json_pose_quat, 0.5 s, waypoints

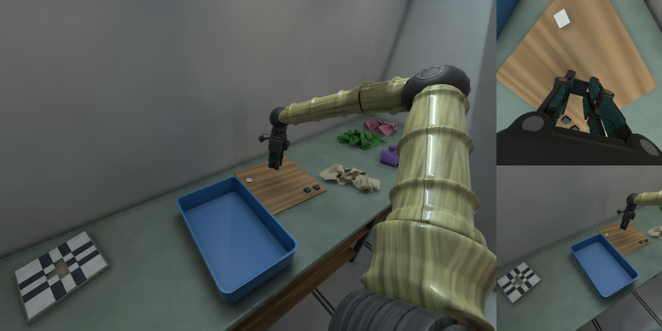R 717 -619 112, 1 0 -100, 45 -89 0, 25. Base. Camera 121 -53 707, 66 -46 -60, -57 -82 0
{"arm": {"position": [0.717, -0.619, 0.112], "rotation": [0.001, 0.973, 0.230, 0.007], "gripper": 0.025}, "base": [0.000, 0.000, 0.000]}

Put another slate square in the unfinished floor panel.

{"arm": {"position": [0.730, -0.471, 0.153], "rotation": [-0.001, 0.977, 0.214, 0.002], "gripper": 0.020}}
